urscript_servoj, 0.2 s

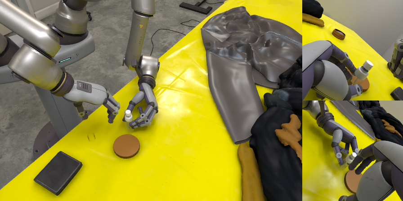R joints -25 53 76 13 35 -55, 573 60 113, 0 0 -100, 37 93 0, 58, tips 17 14 137, 26 88 138, 6 89 138, -15 89 133. L joints 17 56 119 -50 -64 61, 596 155 42, 25 -91 -33, -97 -23 -10, 20, tips 17 -35 136, 24 -72 138, 6 -70 137, -11 -28 70. Camera 1065 -52 684, -58 36 -73, 53 85 0
servoj([-0.4442, 0.9176, 1.3183, 0.2288, 0.6031, -0.9576]) # right
rq_move(116) # right
set_thumb([0.017, 0.014, 0.137]) # right
set_index([0.026, 0.088, 0.138]) # right
set_middle([0.006, 0.089, 0.138]) # right
set_ring([-0.015, 0.089, 0.133]) # right
servoj([0.2892, 0.9759, 2.0810, -0.8723, -1.1125, 1.0563]) # left
rq_move(208) # left
set_thumb([0.017, -0.035, 0.136]) # left
set_index([0.024, -0.072, 0.138]) # left
set_middle([0.006, -0.070, 0.137]) # left
set_ring([-0.011, -0.028, 0.070]) # left

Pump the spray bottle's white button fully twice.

servoj([-0.4905, 0.9761, 1.1878, 0.1868, 0.6652, -0.8717]) # right
rq_move(115) # right
set_index([0.026, 0.089, 0.138]) # right
set_middle([0.005, 0.089, 0.138]) # right
servoj([0.2893, 0.9781, 2.0812, -0.8711, -1.1110, 1.0551]) # left
rq_move(244) # left
set_thumb([0.020, -0.075, 0.116]) # left
set_index([0.022, -0.048, 0.129]) # left
set_middle([0.005, -0.050, 0.128]) # left
